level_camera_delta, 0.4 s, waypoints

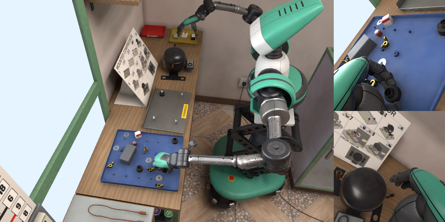R 130 806 1392, 0 100 0, -97 1 26, 96, tips 15 -12 123, 21 106 124, 4 106 125, -13 107 122, -28 104 102. L -10 1029 609, -1 100 0, 80 0 -60, 29, tips 15 -22 124, 24 -66 126, 7 -67 125, -10 -40 66, -21 -39 60. Base. Camera 1848, 0 73 69, 100 0 0

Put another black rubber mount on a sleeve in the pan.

R500500500t500500500i500500500m500500500r500500500l500500500 L500500500500500500481t500496499i499504499m500503499r500500500l500500500 B500500500
